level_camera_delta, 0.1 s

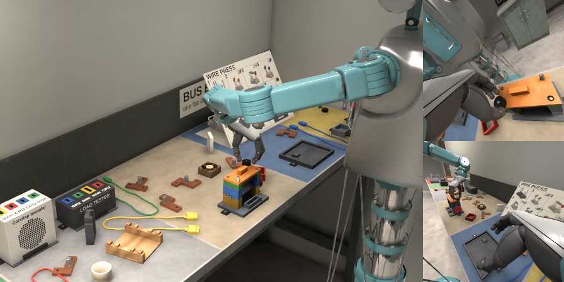R 451 810 1954, -9 82 -57, -99 0 15, 72, tips 15 3 124, 24 90 126, 7 90 125. L 124 870 1643, 0 100 0, -99 0 13, 31, tips 16 -24 124, 24 -70 126, 7 -70 126. Base. Camera 1002, 1 44 90, 100 -1 0

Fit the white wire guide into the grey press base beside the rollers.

R500500500500500500501t500500500i500501500m500500500 L500483500500483500499t500500500i500500500m500500500
